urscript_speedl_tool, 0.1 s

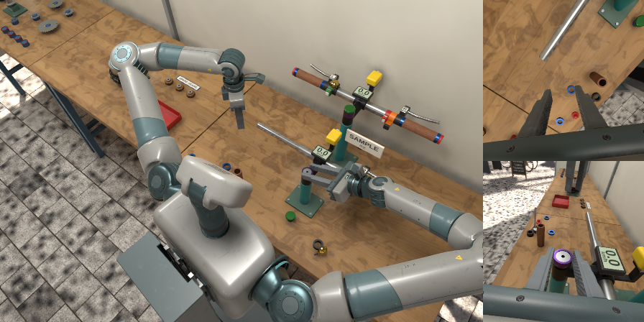R 128 1060 682, -69 43 58, 64 0 76, 35. L -99 1020 891, 0 100 0, 9 0 -100, 44. Base. Camera 1279, -8 82 57, 100 9 0

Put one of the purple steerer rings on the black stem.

speedl(in_tool([-0.024, 0.000, 0.012, 0.00, 0.00, 0.00]), a=5) # right
rq_move(205) # right
speedl(in_tool([0.000, 0.000, 0.000, 0.00, 0.00, 0.00]), a=5) # left
rq_move(168) # left
set_base([0.000, 0.000, 0.00])
